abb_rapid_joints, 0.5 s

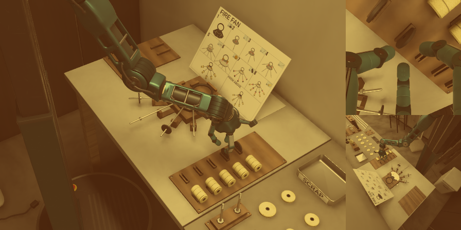R joints 35 25 61 39 -73 104, 493 -210 82, 0 0 -100, -83 -56 0, 30, tips 0 -22 153, 28 16 153, -13 7 152. Torso joints 809. Base. Camera 13 -1200 1324, 20 67 -71, 96 -27 1
MoveAbsJ [35.2,24.8,60.8,38.7,-73.1,103.6], vmax, fine, tool0;
g_MoveTo 29.5;
Set_thumb [0.0,-21.8,152.6];
Set_index [28.5,16.5,152.8];
Set_middle [-12.5,7.2,152.1];
Set_torso [809.4];
Set_base [0.0,0.0,0.0];

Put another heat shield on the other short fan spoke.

MoveAbsJ [34.7,27.7,46.5,41.5,-63.9,96.5], vmax, fine, tool0;
g_MoveTo 29.7;
Set_thumb [0.0,-21.1,152.7];
Set_index [27.6,15.9,152.6];
Set_middle [-12.9,7.7,152.3];
Set_base [-0.2,0.0,0.0];
